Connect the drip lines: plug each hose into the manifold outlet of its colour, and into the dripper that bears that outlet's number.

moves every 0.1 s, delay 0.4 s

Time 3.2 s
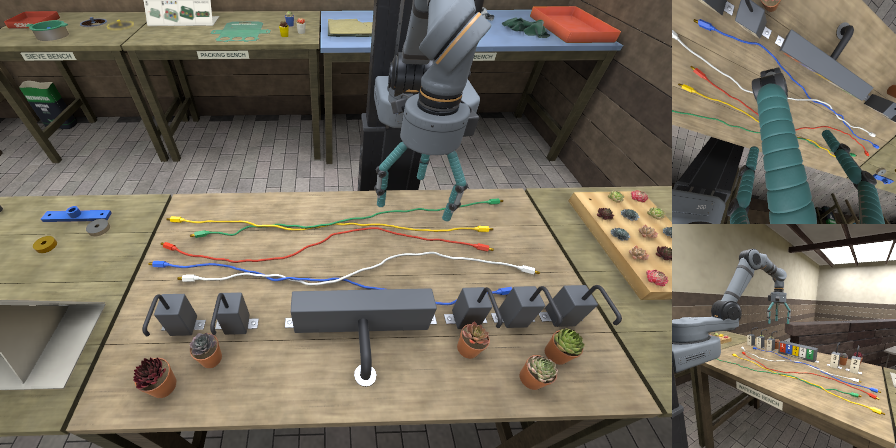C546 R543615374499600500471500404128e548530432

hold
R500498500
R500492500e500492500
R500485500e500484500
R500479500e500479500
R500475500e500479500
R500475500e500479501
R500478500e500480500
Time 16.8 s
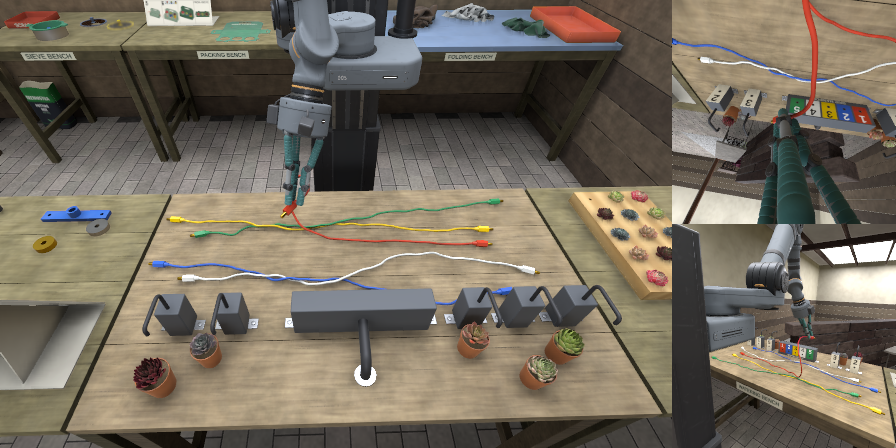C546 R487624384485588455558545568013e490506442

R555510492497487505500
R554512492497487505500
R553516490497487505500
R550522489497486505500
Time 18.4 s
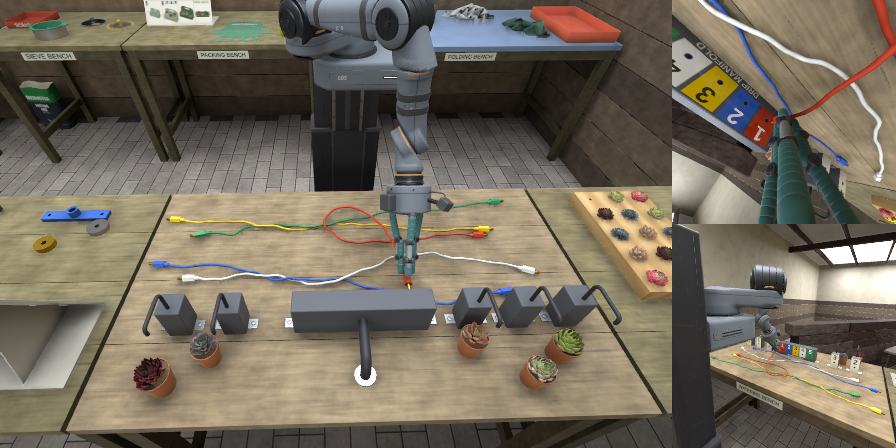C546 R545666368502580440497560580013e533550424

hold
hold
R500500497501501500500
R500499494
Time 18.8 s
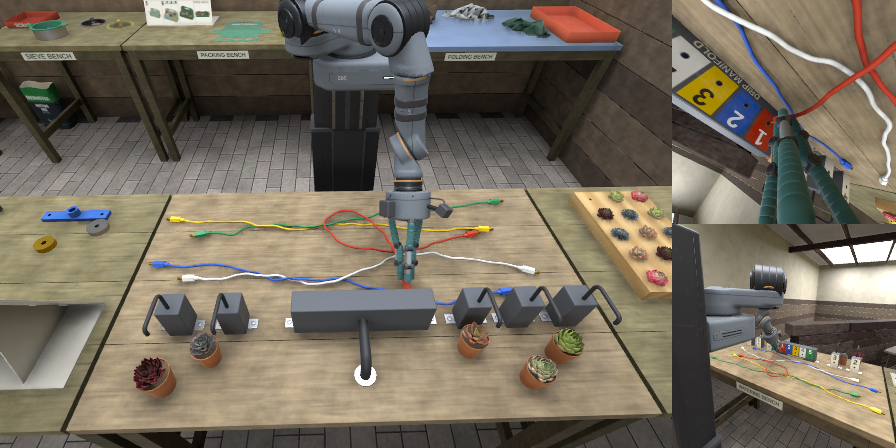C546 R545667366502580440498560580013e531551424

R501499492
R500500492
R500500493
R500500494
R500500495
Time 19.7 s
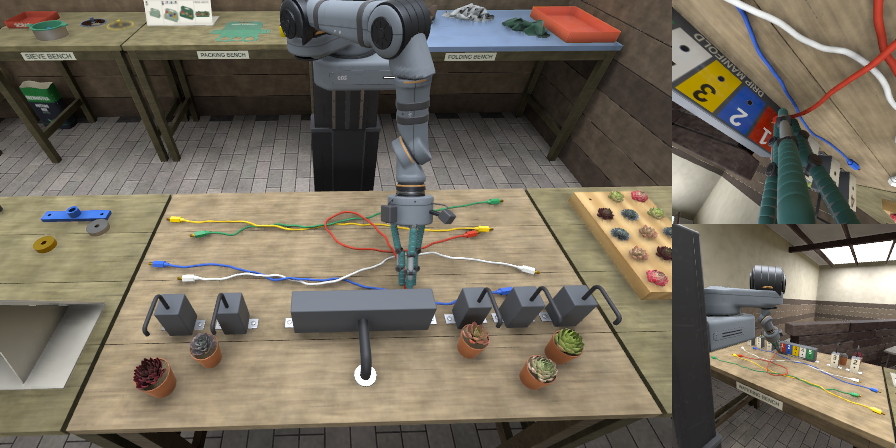C546 R545667362501580441498559580013e531551421

R500500493
R500500489
R499501487
R499501485
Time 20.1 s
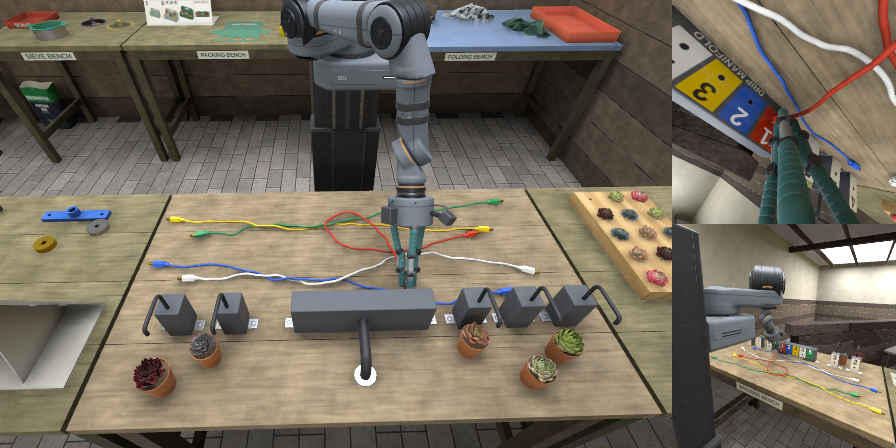C546 R545667361502581441498559581013e531551420

R499501481
R498501479
R498500477
R498500474
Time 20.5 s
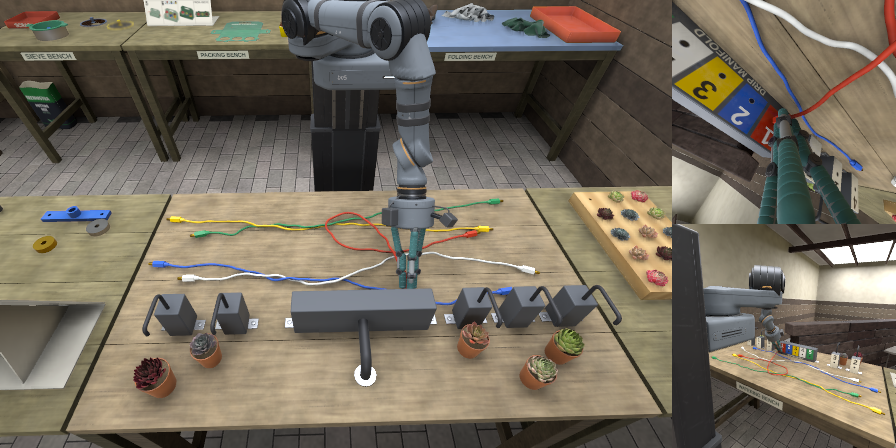C546 R545667360501581442498558581013e531552418

R498500473
hold
hold
R499501482
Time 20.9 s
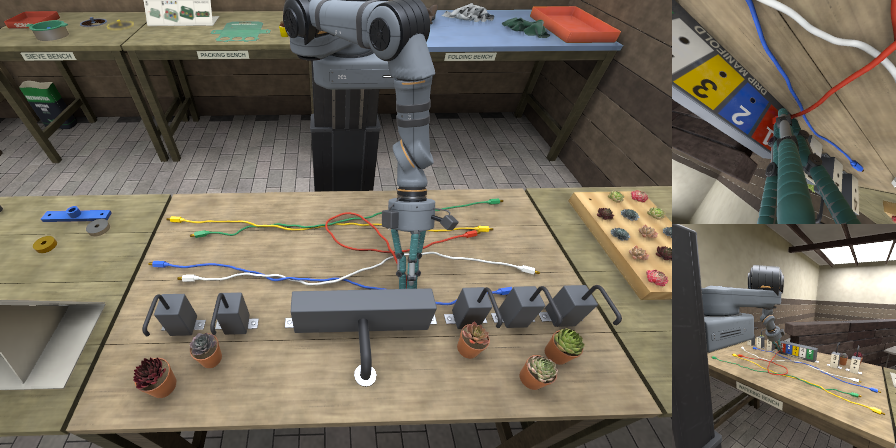C546 R545667359502582443496557582013e531552417

R500501490
R500501497
R500501502
R500501503
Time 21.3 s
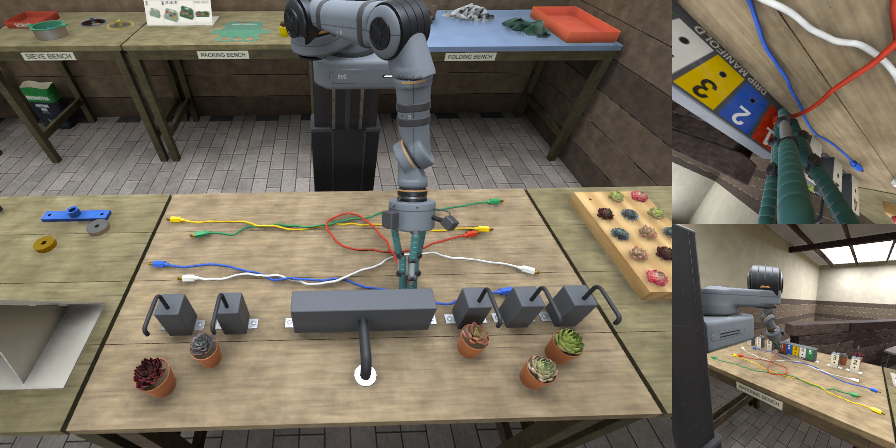C546 R545667359501583444496556582013e531552417

hold
hold
R500500500500500500500
hold
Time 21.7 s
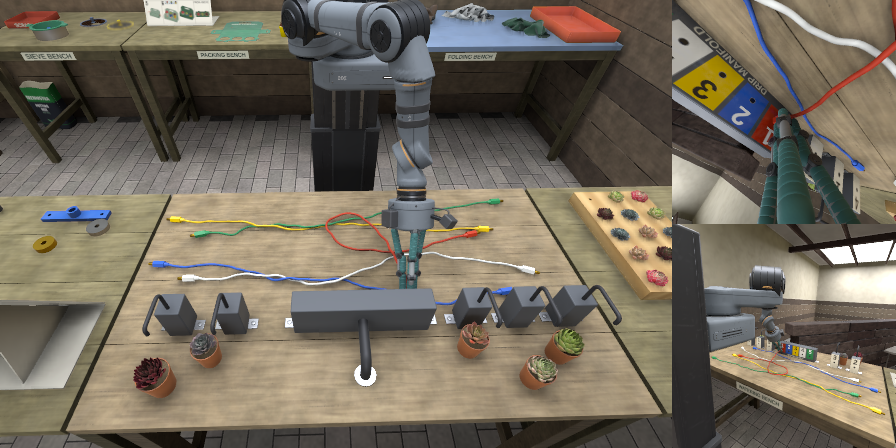C546 R545667359502580440498560580013e531552419

hold
hold
R500500501500500500515
hold
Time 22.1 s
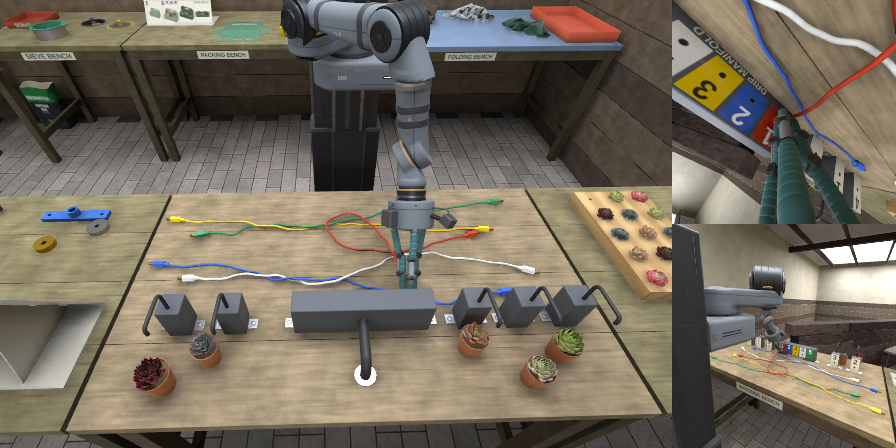C546 R545667359502580440498560580013e531552419

hold
R500500500
hold
hold
R500498502
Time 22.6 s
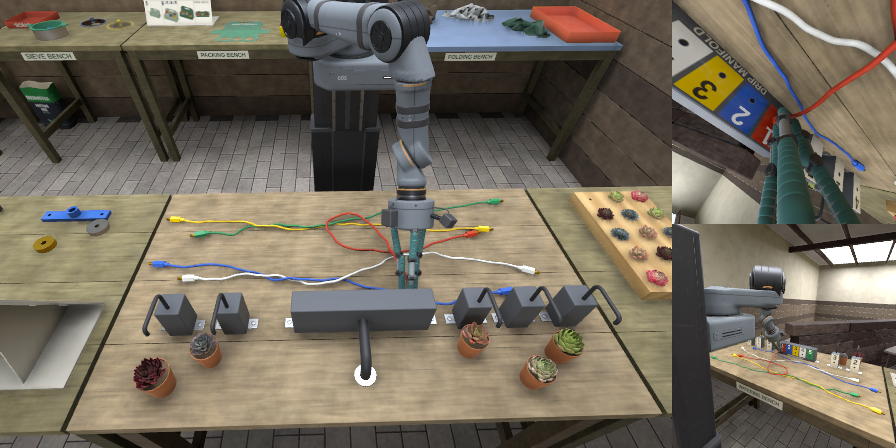C546 R545667359502580440498560580024e531552420

R501494507501500500500
R503490512501498500500
R507488516501493500500
R509489517502489501500
R511491517504485501500
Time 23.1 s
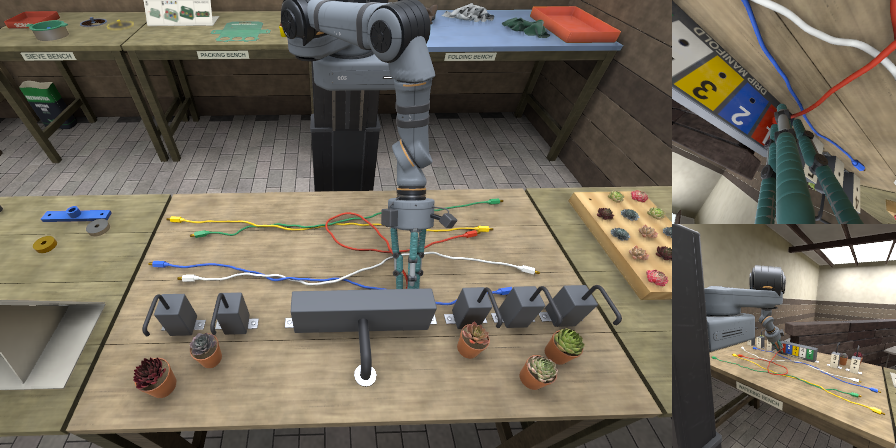C546 R545666360501580440498560580028e531551420

R513493517505483501500
R513495516506483501500
R513496516506483501500
R513497516506482502500
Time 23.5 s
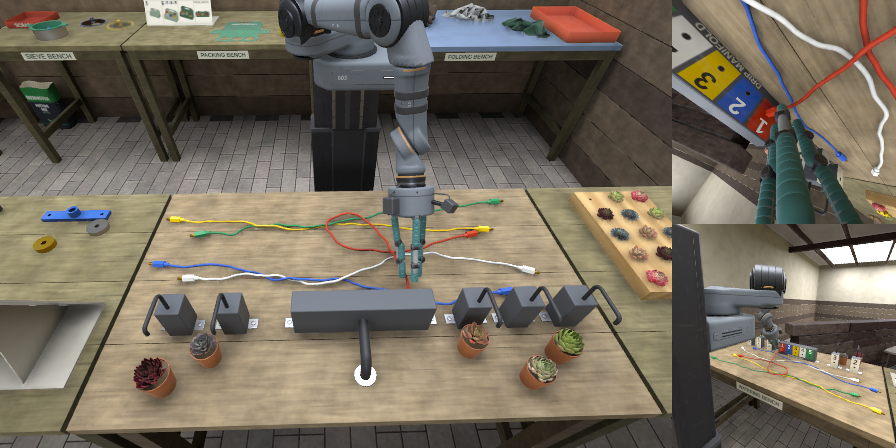C546 R548661367508581442488558581028e528545425

R514498516506482503500
R515498516506483503500
R516498516506483502500e485508520
R515498516504482502500e486512522
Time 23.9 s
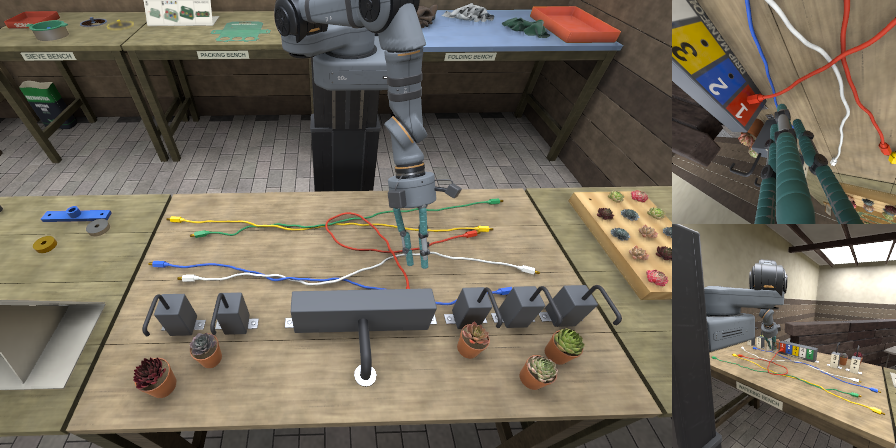C546 R554659374519586453466551579028e524541427

R516497518503482501500
R517498516502482500500
R517500514501482500500e493511515
R516500515499482498500e493514515
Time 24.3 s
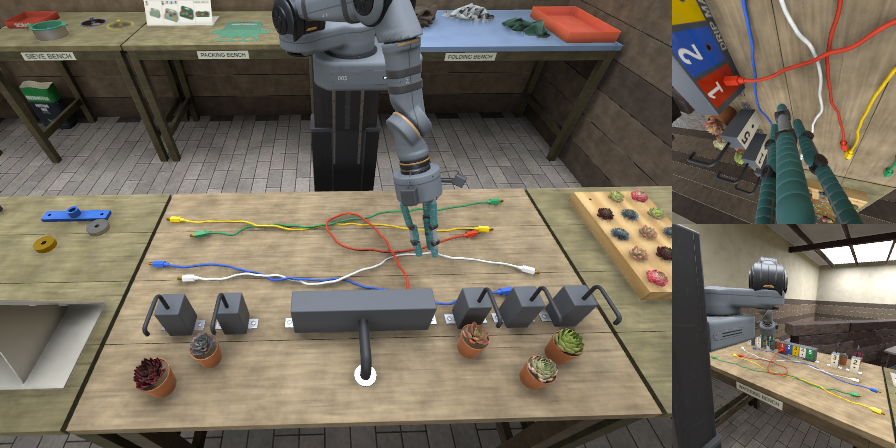C546 R559659381525591466444542571028e520542432

R516499515498482497500e493517516
R515499515498482496500
R516499515498483495500
R516500515498483494500
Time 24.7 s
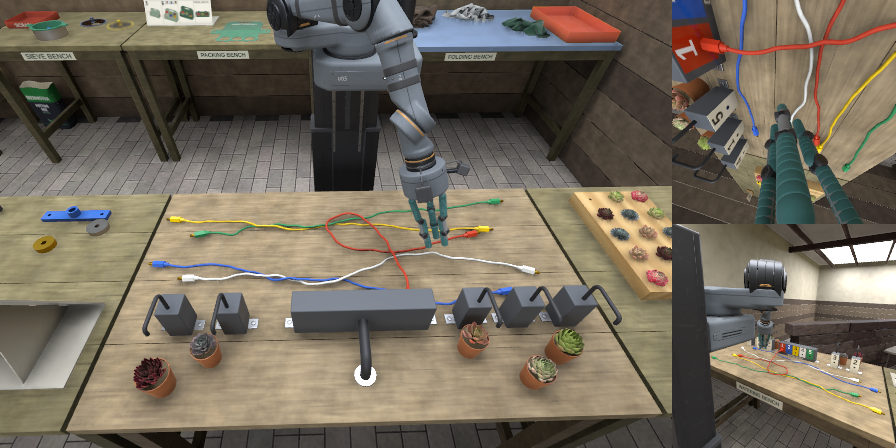C546 R566658389532591476426541553028e518546438

R517500515499483493500
R518500515499483493500
R520501517499484494500
R523503520499487495500
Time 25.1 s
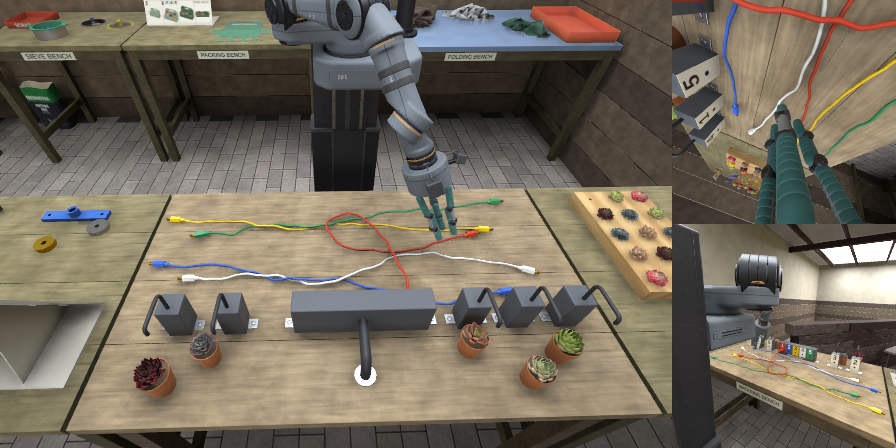C546 R573658396543589483417546531028e515553445

R527505523500490496500
R529508522500495497500
R528511519500499498500
R523513512e511515509
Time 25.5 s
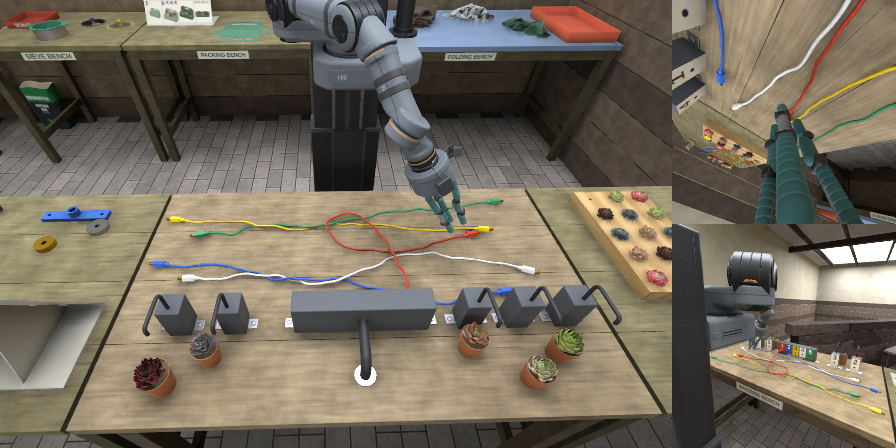C546 R581658404554584493416554510028e515560447

R517513506
R510511502
R505507500
R502503499
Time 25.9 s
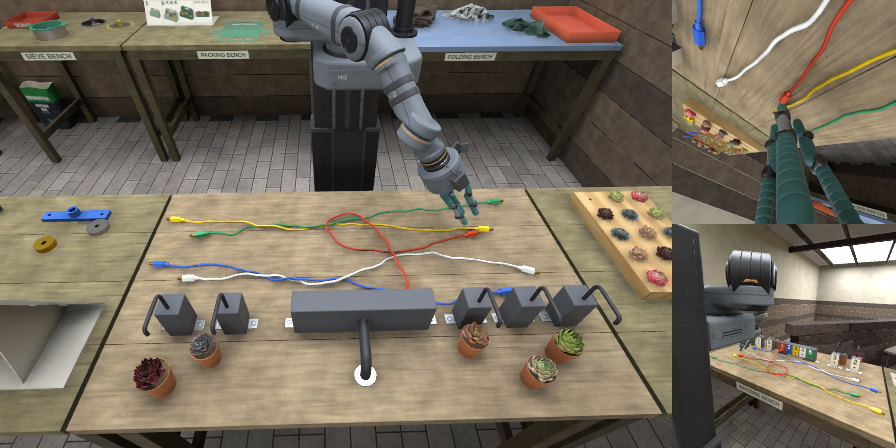C546 R592662413557582497418557504028e520566451

R501501500
hold
hold
R503505500500499500493
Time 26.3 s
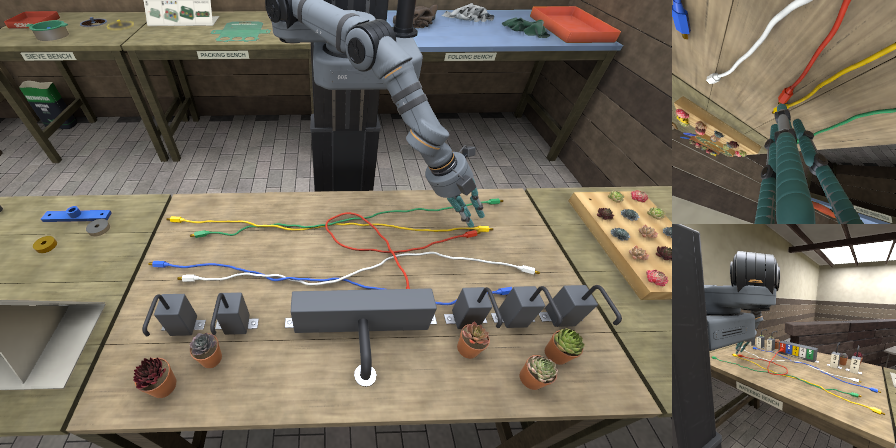C546 R596666414557582497418557504028e522569451

R506510500
R508514500500499500500e504516497
R509514499500499500500e503518498
R509513500
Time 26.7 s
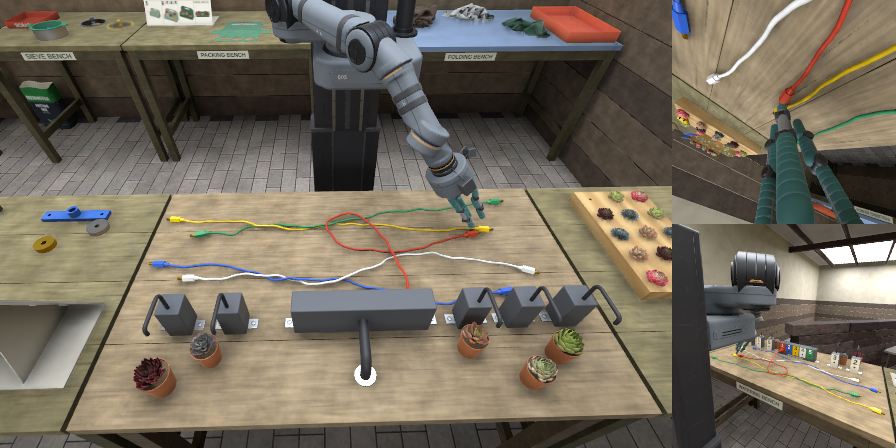C546 R597667414557582497418557504026e522570450

R508512500
R507514502
R508514503501499500500e502515500
R508514505e502516500
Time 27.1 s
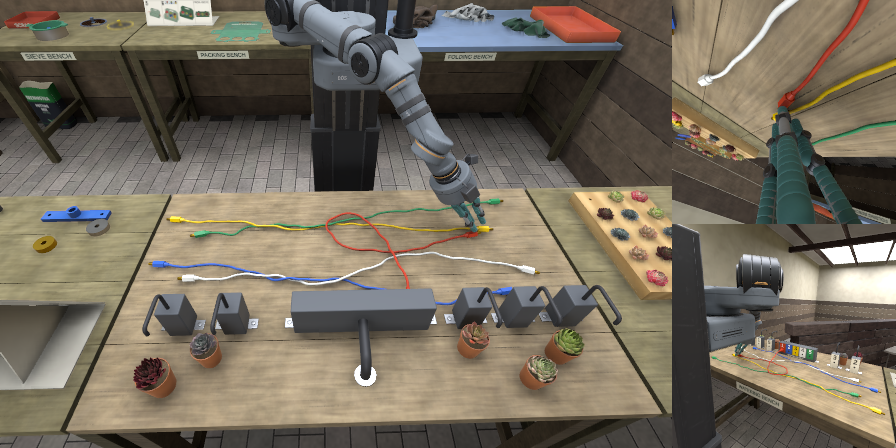C546 R600671414557582498418557503021e524576449

hold
R504511508
hold
R503509507501498500530
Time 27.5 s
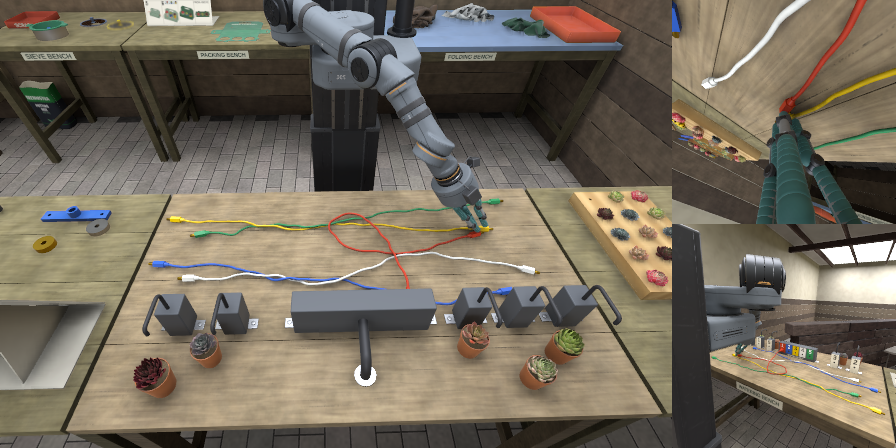C546 R602673412558582496418558503019e524579449

R503507506
R503505505
R503504504
R502503503501500501500
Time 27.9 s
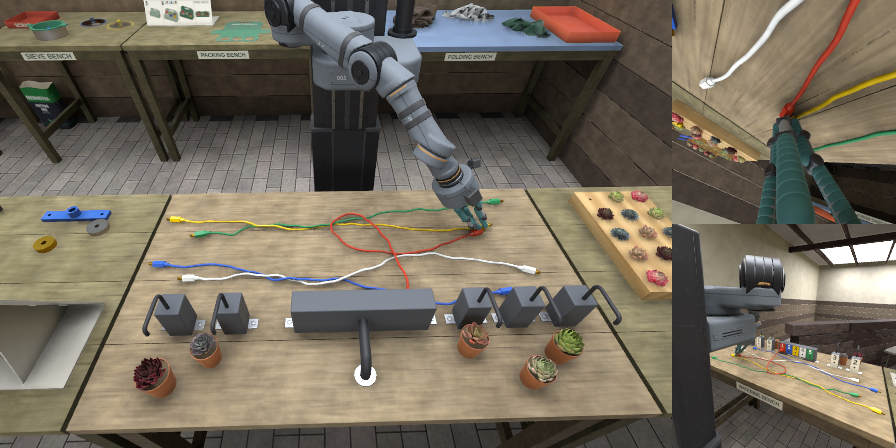C546 R602673413558581497419558502018e524580449

R500497502
R499491501
R500491500
R500496500
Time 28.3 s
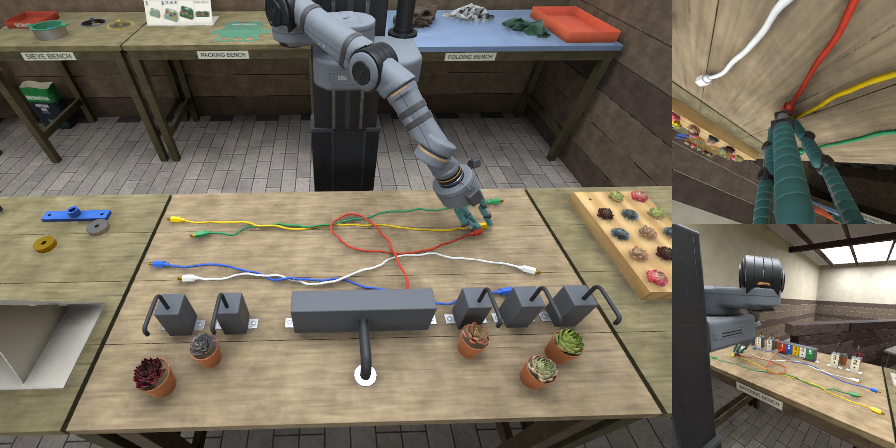C546 R603674414558582498418558502047e525580449

hold
hold
R500501500500500500469
hold
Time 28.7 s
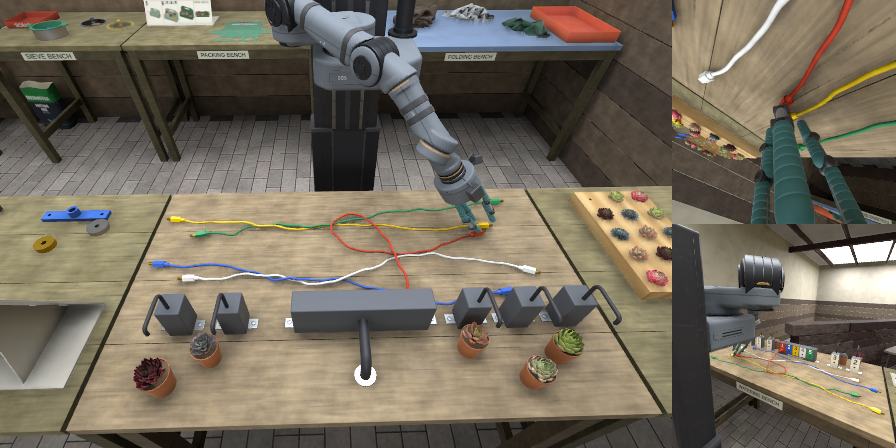C546 R603671414557582498418557502050e525577449

R500501500
hold
hold
hold
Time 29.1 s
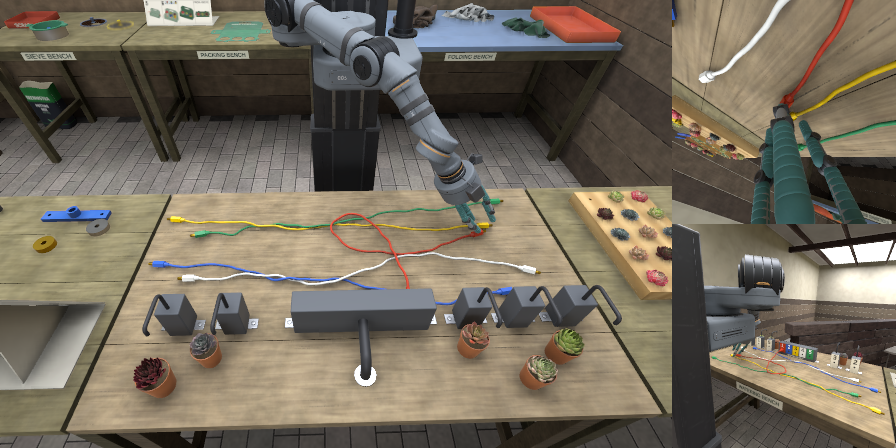C546 R603671414557582498418557502046e525577449

hold
R500501500
hold
hold
